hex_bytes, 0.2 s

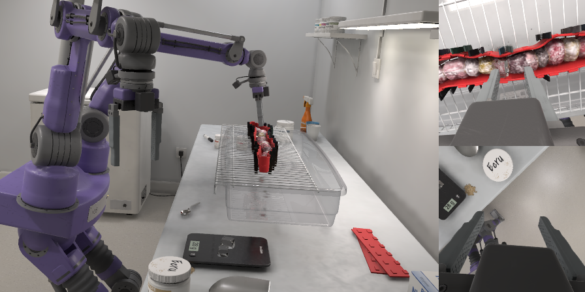R -155 248 931, 0 100 0, -76 0 -65, 80. L 177 317 1797, 16 99 -2, -14 0 -99, 35. Camera 561, 1 23 97, 100 -6 0

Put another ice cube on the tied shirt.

8008008008008008000007ECA3B7CD7F67E18138F8
